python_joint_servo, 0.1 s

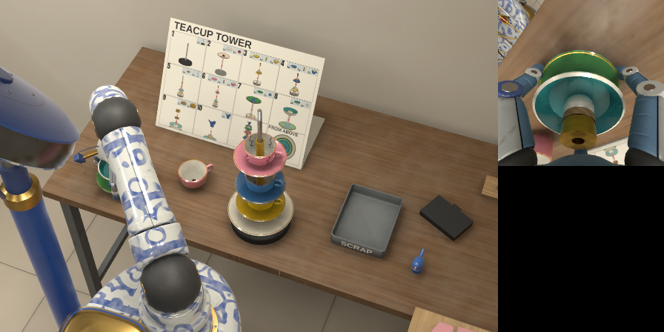R joints -41 63 -2 74 3 44 21, 488 362 16, -2 -1 -100, 95 31 -2, 108, tips 0 -66 148, 52 30 147, -53 29 147. Torso joints 536. Camera -632 -431 1686, 59 23 -78, 34 -94 -2
arm.servo_j([-0.720, 1.098, -0.034, 1.286, 0.047, 0.776, 0.358])
arm.gripper.move(0.108)
arm.move_thumb(0.000, -0.066, 0.148)
arm.move_index(0.052, 0.030, 0.147)
arm.move_middle(-0.053, 0.029, 0.147)
torso.move(0.536)

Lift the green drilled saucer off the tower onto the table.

arm.servo_j([-0.719, 1.100, -0.033, 1.287, 0.046, 0.774, 0.355])
arm.gripper.move(0.106)
arm.move_index(0.053, 0.029, 0.147)
arm.move_middle(-0.053, 0.030, 0.147)
